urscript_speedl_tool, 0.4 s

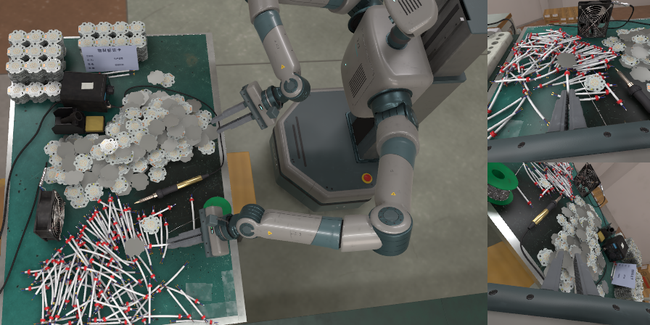R 68 1233 619, -78 60 -19, -57 -55 61, 22. L -48 1299 274, -78 62 -11, -18 -6 98, 4. Camera 1350, 11 92 37, 99 -12 0

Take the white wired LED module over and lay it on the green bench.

speedl(in_tool([0.050, -0.070, 0.037, -0.29, 0.61, -0.24]), a=5) # right
rq_move(211) # right
speedl(in_tool([0.072, -0.019, -0.109, -0.31, 0.21, -0.52]), a=5) # left
rq_move(255) # left
